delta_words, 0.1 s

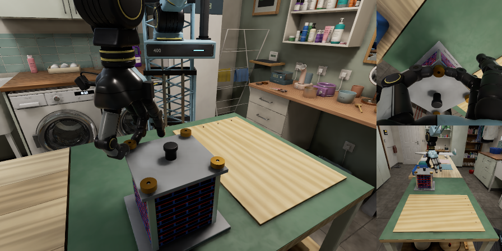R -127 238 375, -1 100 1, 31 0 95, 22, tips 0 -25 157, 30 94 176, 0 20 160, -30 94 176. Base. Camera 413, 0 44 90, 100 -1 0

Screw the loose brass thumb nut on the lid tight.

R up 1 ccw 3 tipright 1 close 14t500501500i500500500m500499500 B500500500
